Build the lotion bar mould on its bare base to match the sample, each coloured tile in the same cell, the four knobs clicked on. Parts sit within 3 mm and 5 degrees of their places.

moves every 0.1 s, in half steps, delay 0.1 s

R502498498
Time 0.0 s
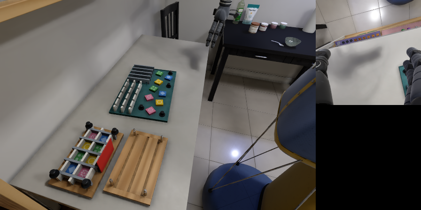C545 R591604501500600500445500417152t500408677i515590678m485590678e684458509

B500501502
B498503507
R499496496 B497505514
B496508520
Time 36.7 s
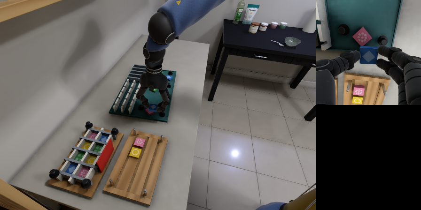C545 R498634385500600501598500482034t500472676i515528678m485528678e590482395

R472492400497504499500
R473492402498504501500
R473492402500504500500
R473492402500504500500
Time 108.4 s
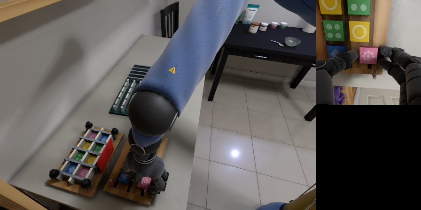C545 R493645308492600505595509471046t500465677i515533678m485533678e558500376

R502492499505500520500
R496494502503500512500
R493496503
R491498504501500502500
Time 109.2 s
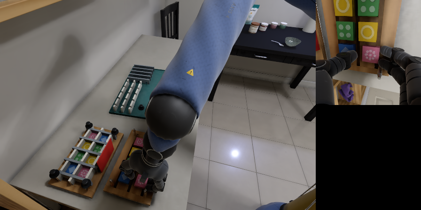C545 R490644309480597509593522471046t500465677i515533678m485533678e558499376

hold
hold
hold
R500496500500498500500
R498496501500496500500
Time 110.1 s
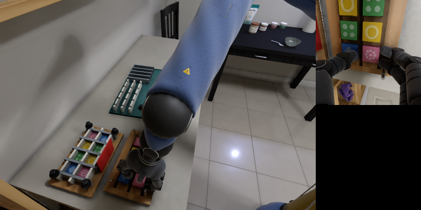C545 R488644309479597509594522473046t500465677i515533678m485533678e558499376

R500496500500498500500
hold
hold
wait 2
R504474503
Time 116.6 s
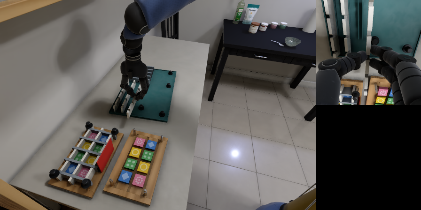C545 R479629393500600501598501478003t500486676i515511679m485512678e577480384

R516492390500502500500
R516492395500504500500
R516494395
R517494392497502499500
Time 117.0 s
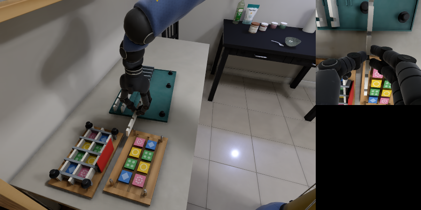C545 R482628372499600501597501476003t500486676i515511679m485512678e577478382

R517492392499504498500
R517492392
R518494394499502498500
R516494404498502501500
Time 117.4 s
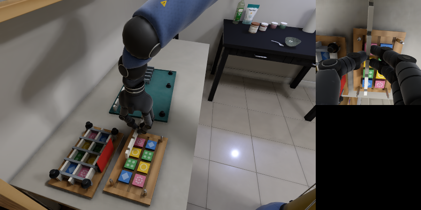C545 R485627348500600502597501474003t500486676i515511679m485512678e574479380

R514496418498502501500
R510506446
R505516473
R504510489
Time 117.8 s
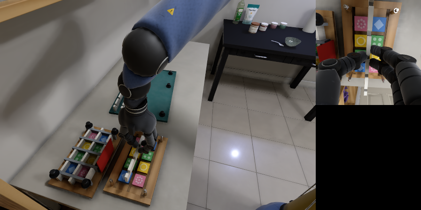C545 R488628330499600501596501473003t500486676i515511679m485512678e569483377

hold
hold
R503496501
hold
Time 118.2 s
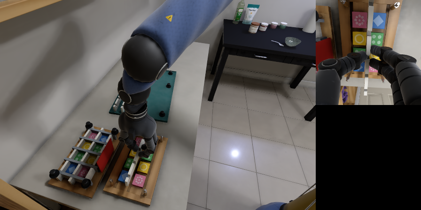C545 R488629329500600501596501473003t500486676i515511679m485512678e569483377

hold
hold
R504498503
hold
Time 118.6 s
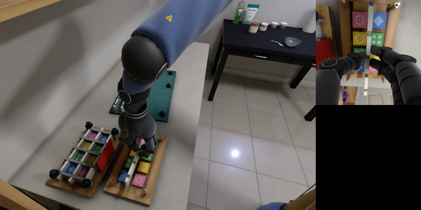C545 R488629329500600501596501473003t500486676i515511679m485512678e569483377

hold
hold
R502512499502502504500
R502528499501502506500
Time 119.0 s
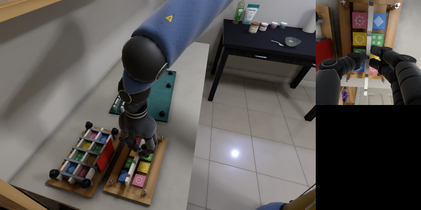C545 R488630329499600501596501473003t500486676i515511679m485512678e569483377

R504534500
R504530500
R502516499
R503500501501500502500
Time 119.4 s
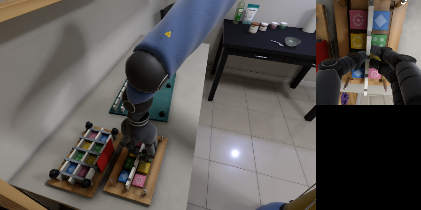C545 R487638329497600501596503472003t500486676i515511679m485512678e566487378

R504494500
hold
hold
hold
R502500499500498500500
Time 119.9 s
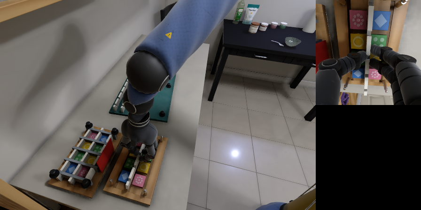C545 R488638329496600502596504472003t500486676i515511679m485512678e567487378

R502502499499498498500
R503502501
R503502501
R503502501
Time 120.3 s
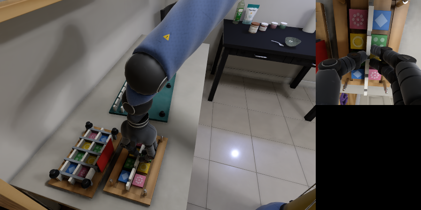C545 R488639329498600501596503473003t500486676i515511679m485512678e566488378

hold
hold
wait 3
R504494498
hold
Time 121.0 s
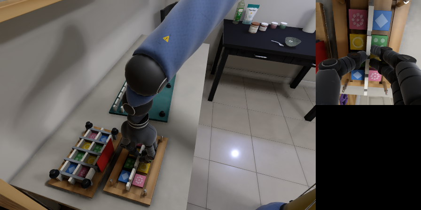C545 R488639329497600501596503473003t500486676i515511679m485512678e566488378

hold
hold
R503500501503500501500
R503502501504500500500
R502502499
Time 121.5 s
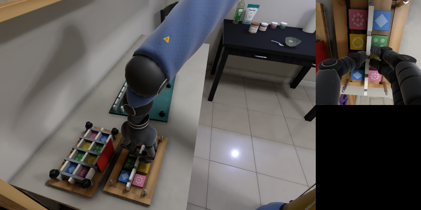C545 R488640329497600503596503473003t500486676i515511679m485512678e565489377

R499502498502500499500
R502502499
R503502501
hold
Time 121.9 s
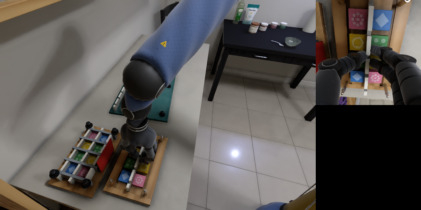C545 R487641329498600504596503473003t500486676i515511679m485512678e564490377

R504498500501498502500
hold
R504498500i500491496m500495498
hold
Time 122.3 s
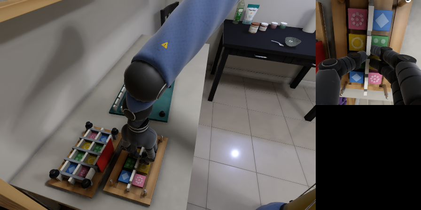C545 R488642329497600504596504474003t500486676i515511679m485512678e564490377

R504498498498500501500
R503498496
hold
R502498499498502501500
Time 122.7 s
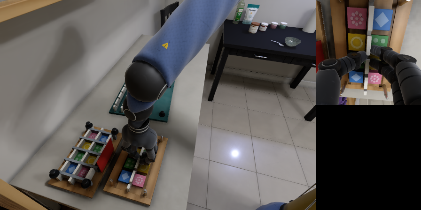C545 R488642328497600503596504474003t500486676i515511678m485512678e564490377

hold
R503498501497500499500
R501498502
R499498503498500496500
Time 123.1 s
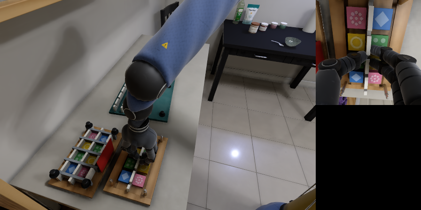C545 R488642328498600502596503473003t500486676i515511678m485512678e564490378

hold
hold
hold
Rt500507497i500493497m500496499
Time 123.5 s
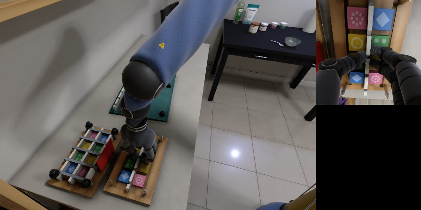C545 R487642329499600501596501473003t500486676i515511678m485512678e564491378

Rt500502499i500498499m500499500
Rt500499500i500501500m500501500
Rt500498500i500502500m500502500
Rt500497500i500503500m500503500
Rt500496500i500504500m500504500
Rt500496500i500505500m500504500
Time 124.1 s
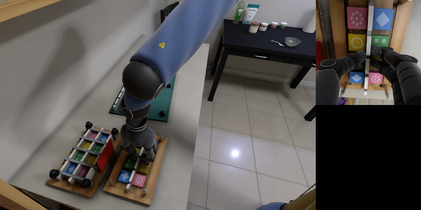C545 R487642329499600501596501473008t500484677i515514679m485514678e564491378

Rt500497500m500503500
Rt500499500m500502500
hold
hold
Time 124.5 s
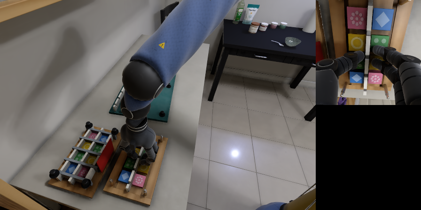C545 R487642329499600501596501473016t500480677i515518679m485518678e564491378

hold
R500472504
R498452514
R496452538500498500500
R490468562
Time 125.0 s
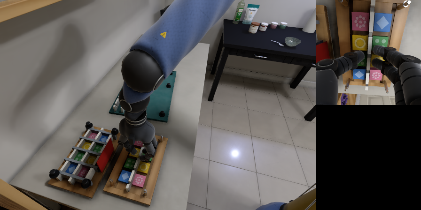C545 R486635333499600501596501474016t500480677i515519679m485518678e567486378

R483482586499498498500
R479492603
R479494608500498500500
R479492608501496502500
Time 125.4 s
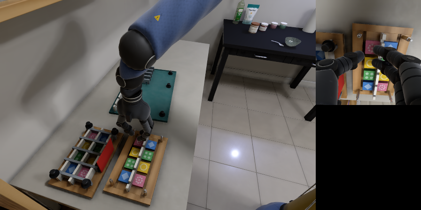C545 R482633351500600501597500475016t500480677i515519679m485518678e570483379

R480494607
R479494608500498500500
R478494606
R479496605501498502500
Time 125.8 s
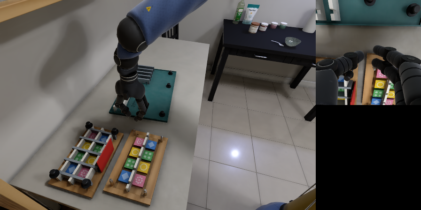C545 R477632375501600500597500477016t500480677i515519679m485518678e572483381

R479496605501496502500
R479494608
R479492608501498502500
R480494603501498502500
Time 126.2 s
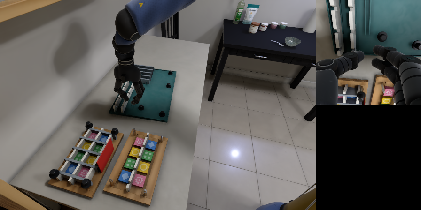C545 R471632402501600500598499479016t500480677i515519679m485518678e570487382

R481496595501498502500
R483498581
R489506556503498501500
R497516526
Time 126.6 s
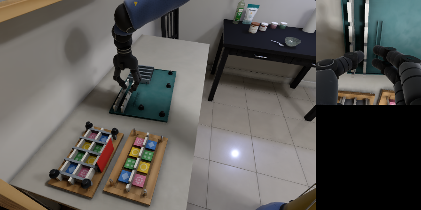C545 R468632419500600499598499480016t500480677i515519679m485518678e567492382

R502510508
hold
hold
hold
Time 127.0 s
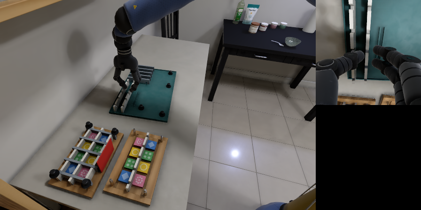C545 R468634421500600500598500481016t500480677i515519679m485518678e566494382

hold
hold
R499498498
hold
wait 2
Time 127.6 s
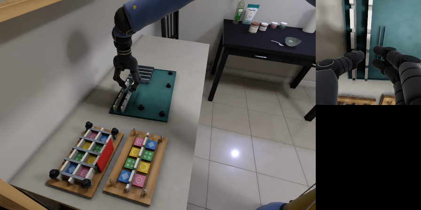C545 R467635421500600500598500481016t500480677i515519679m485518678e565495382

R504516498
R504534498498500501500
R504540498
R503530501t500504500i500494500m500496500
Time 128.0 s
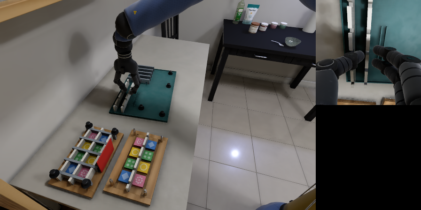C545 R467641421500600499598500481016t500480677i515519679m485518678e564499383

R502516499t500505500m500495500
R500502500t500505500i500493499m500495500
Rt500505500i500493499m500495500
Rt500505500i500494500m500495500
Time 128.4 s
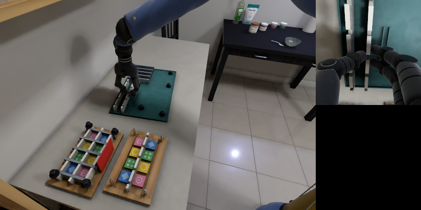C545 R467644421500600500598500481006t500485677i515513678m485514678e564500383

R502496499t500500499i500499500m500498500
Rt500504498i500496498m500497498
R502492499t500508496i500494496m500495497
R502470499t500512495i500492496m500493497
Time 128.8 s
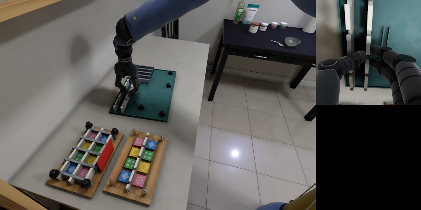C545 R467644421500600500598500481004t500485677i515511679m485512678e564500383

R503442496
R506420484t500510496e510472493
R508410465500502500500
R508424438
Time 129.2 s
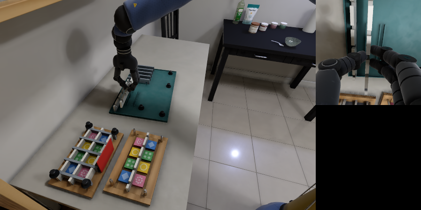C545 R467631418499600500598500481003t500486676i515511678m485512678e567493383

R510448415500502500500
R512468401
R512478396499504498500
R513484394499504498500
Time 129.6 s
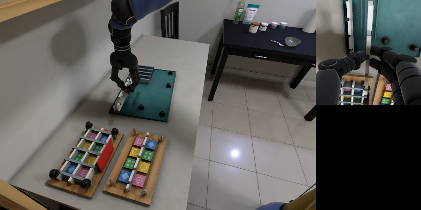C545 R469620396499600500598501478003t500486676i515511678m485512678e572480379

R513482394
R514482391500502500500
R516482395500504500500
R514482396499504498500
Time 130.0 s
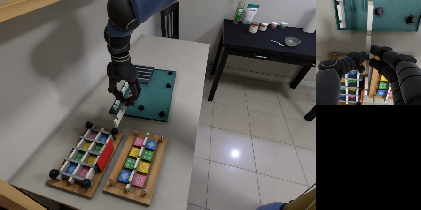C545 R472617372499600501597501476003t500486676i515511678m485512678e574475376

R514482396
R513484394500502500500
R514486396498504501500
R514494400
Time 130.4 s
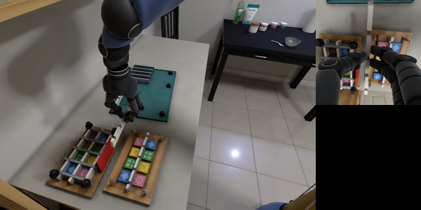C545 R474615351499600502597502474003t500486676i515511678m485512678e572474373

R512510410499502498500
R510538429
R507560454
R506562480
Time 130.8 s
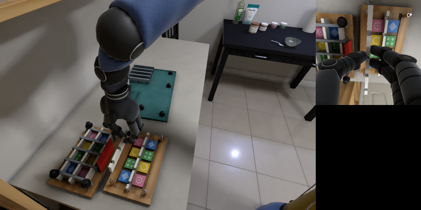C545 R476621334500600502596501473003t500486676i515511678m485512678e567477371

R504546494
R504520498
R504502500
hold
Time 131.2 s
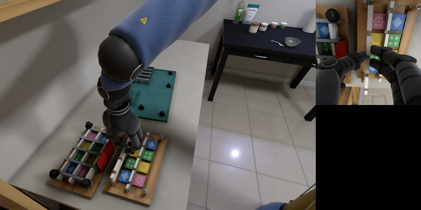C545 R476630332500600501596500473003t500486676i515511678m485512678e563483371

R503496501
hold
hold
hold
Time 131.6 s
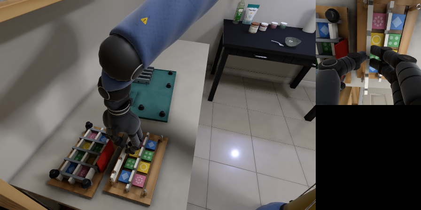C545 R476630332500600501596501473003t500486676i515511678m485512678e563484371

R504496503
hold
hold
hold
R504502500498502505500
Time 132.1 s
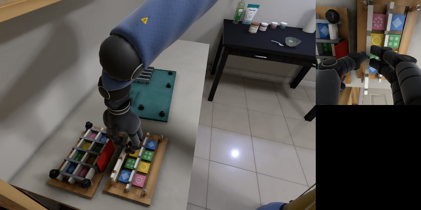C545 R476630332500600501596501473003t500486676i515511678m485512678e563483371

R506508499495504509500
R506518499
R504526500499500503500
R499528498
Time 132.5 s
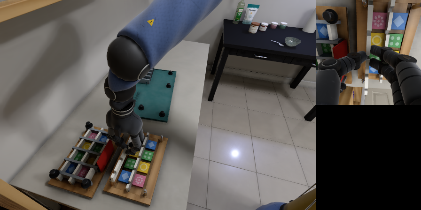C545 R476633332496600499596504471003t500486676i515511678m485512678e564486374

R498520501
R501514502
R503510501
R503506501
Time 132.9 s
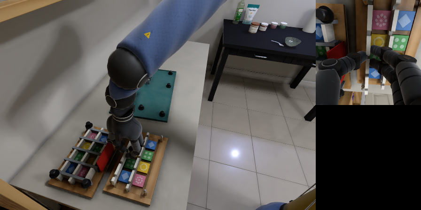C545 R476638332496600499596504471003t500486676i515511678m485512678e562488374

hold
hold
hold
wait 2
R504494498
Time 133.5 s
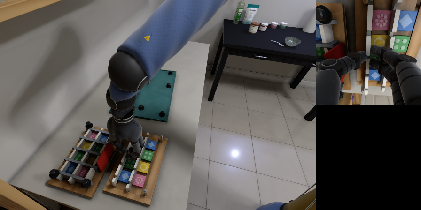C545 R476639332496600499596504471003t500486676i515511678m485512678e562489374

hold
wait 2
R503498501
R503502501502500499500
R504502498504500498500
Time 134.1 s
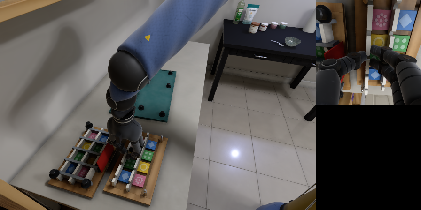C545 R476639332496600500596504471003t500486676i515511678m485512678e562489374

R504502498
R504502498
R504502500
R503500501
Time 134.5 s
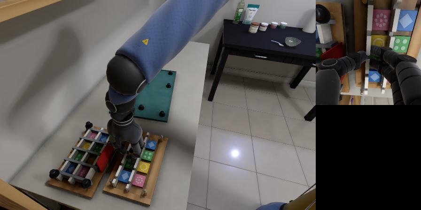C545 R476641332496600501596504472003t500486676i515511678m485512678e561490374

R503498501
R504498498
R504498498
R504498498500498500500
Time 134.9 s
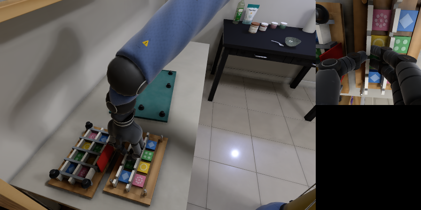C545 R476641332496600501596504472003t500486676i515511678m485512678e561490374

R504498498
R504498498498500501500
R504500498498502501500
hold
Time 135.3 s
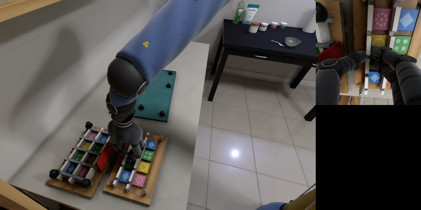C545 R476642331496600501596504472003t500486676i515511678m485512678e561491374

R504498500499502503500
hold
R503498501499500503500
hold
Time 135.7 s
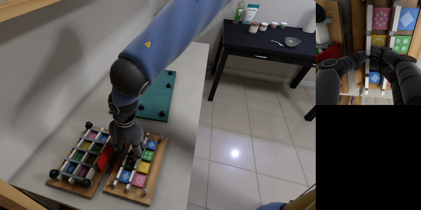C545 R476642331495600500596505471003t500486676i515511678m485512678e561491374

hold
hold
Rt500504498i500496498m500496498
Rt500499500i500499500m500499500
Rt500498500i500502500m500502500
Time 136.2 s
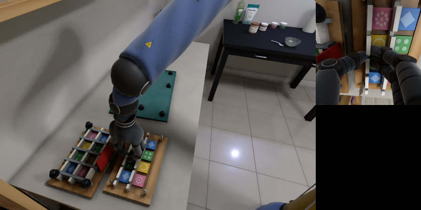C545 R476643332495600500596505471003t500486676i515511678m485512678e561491375

Rt500498500i500503500m500503500
R503496501t500497500i500504500m500504500
Ri500504500m500504500
Ri500504500
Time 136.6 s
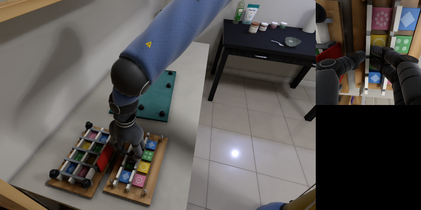C545 R476643332495600500596505471010t500482677i515514678m485515678e561491375

hold
R503496501501500502500
R504494500i500502500
hold
